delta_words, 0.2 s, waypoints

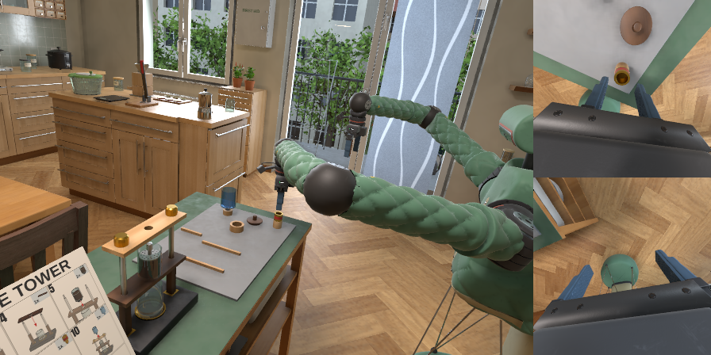R 406 400 1496, 0 100 0, 51 0 86, 110. L 104 555 1227, 0 100 0, 14 0 99, 48. Base. Camera 660, 3 35 94, 100 -10 0

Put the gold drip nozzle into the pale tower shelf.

R right 0 L down 8 B500500500
